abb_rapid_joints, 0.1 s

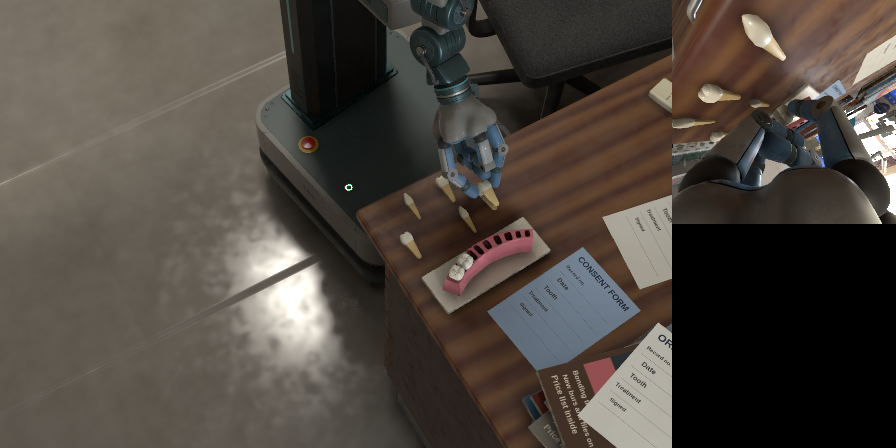R joints 96 -106 36 134 17 -29 20, 481 -179 65, 66 -15 -74, 74 -5 67, 0, tips 0 22 128, 20 0 160, 0 -18 96, -19 0 160. Torso joints 577. Base. Camera 1132 -944 1737, -39 27 -88, 62 78 -3
MoveAbsJ [96.1,-106.1,35.8,134.3,17.3,-29.3,19.5], vmax, fine, tool0;
g_MoveTo 0.0;
Set_thumb [0.0,21.8,128.0];
Set_index [19.9,0.0,159.7];
Set_middle [0.0,-18.2,95.6];
Set_ring [-19.3,0.0,159.7];
Set_torso [577.0];
Set_base [0.0,0.0,0.0];

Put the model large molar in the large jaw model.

MoveAbsJ [93.2,-108.1,34.1,134.5,23.9,-24.1,17.4], vmax, fine, tool0;
Set_thumb [0.0,28.8,120.8];
Set_index [5.0,0.0,152.7];
Set_middle [0.0,-22.8,96.4];
Set_ring [-4.4,0.0,152.7];
